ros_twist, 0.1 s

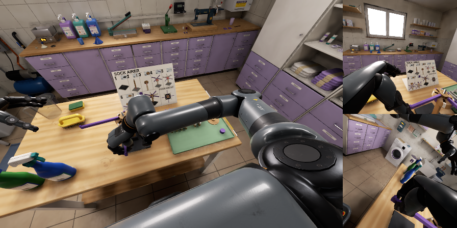R 361 83 249, -1 0 -100, 7 100 0, 5, tips 16 37 124, 24 58 125, 6 58 124, -14 43 56. L 539 333 378, 7 -69 -72, -99 7 -16, 96, tips 17 13 122, 29 -106 123, 6 -107 125, -18 -107 121. Base. Head -20 52. Camera 121 -26 716, 58 -21 -78, -34 -94 0

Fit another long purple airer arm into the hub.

right_twist: {linear: {x: 0.000, y: 0.000, z: 0.000}, angular: {x: 0.00, y: 0.00, z: 0.00}}
right_gripper: {position: 0.003}
right_thumb: {thumb_x: -0.005, thumb_y: -0.046, thumb_z: 0.011}
right_index: {index_x: 0.000, index_y: 0.031, index_z: 0.006}
right_middle: {middle_x: 0.000, middle_y: 0.025, middle_z: 0.006}
right_ring: {ring_x: 0.000, ring_y: 0.000, ring_z: 0.000}
left_twist: {linear: {x: 0.000, y: 0.000, z: 0.000}, angular: {x: 0.00, y: 0.00, z: 0.00}}
left_gripper: {position: 0.096}
left_thumb: {thumb_x: 0.000, thumb_y: 0.000, thumb_z: 0.000}
left_index: {index_x: 0.000, index_y: 0.000, index_z: 0.000}
left_middle: {middle_x: 0.000, middle_y: 0.000, middle_z: 0.000}
left_ring: {ring_x: 0.000, ring_y: 0.000, ring_z: 0.000}
cmd_vel: {linear: {x: 0.000, y: 0.000}, angular: {z: 0.00}}
head: {pan: 0.00, tilt: 0.00}
